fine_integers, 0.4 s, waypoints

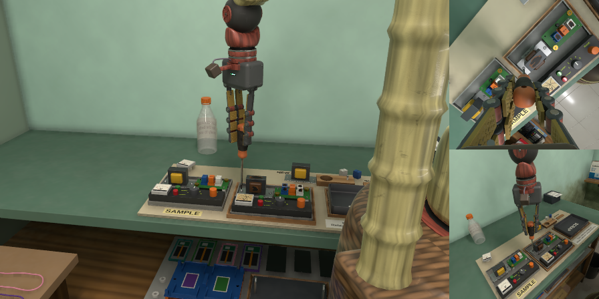R 582 169 1057, 0 0 -100, -90 -43 0, 25. Base. Camera -277 392 1375, 91 -19 -37, -21 -98 -1
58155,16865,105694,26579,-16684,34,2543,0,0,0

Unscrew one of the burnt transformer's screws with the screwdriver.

58162,16868,105687,16870,-26472,18,1630,38,-10,1
